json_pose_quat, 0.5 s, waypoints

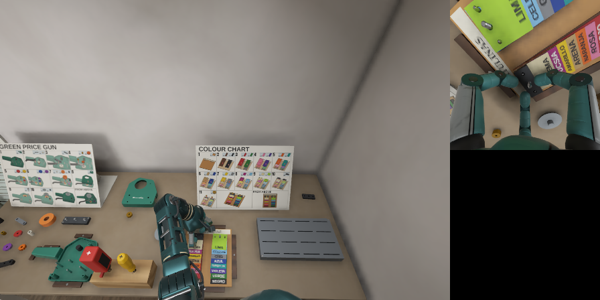R 387 -303 23, -10 5 -99, 47 88 0, 28, tips 0 -21 135, 22 13 137, -18 10 135. Base. Head -55 43. Camera 78 -68 841, 42 -60 -68, -82 -58 0
{"arm": {"position": [0.387, -0.303, 0.023], "rotation": [0.053, -0.243, -0.969, -0.012], "gripper": 0.028, "thumb": [0.000, -0.021, 0.135], "index": [0.022, 0.013, 0.137], "middle": [-0.018, 0.010, 0.135]}, "base": [0.000, 0.000, 0.000], "head": [-0.955, 0.750]}

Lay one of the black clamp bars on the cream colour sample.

{"arm": {"position": [0.387, -0.303, 0.022], "gripper": 0.047, "thumb": [0.000, -0.032, 0.136], "index": [0.028, 0.016, 0.137], "middle": [-0.027, 0.016, 0.136]}, "head": [-0.953, 0.750]}
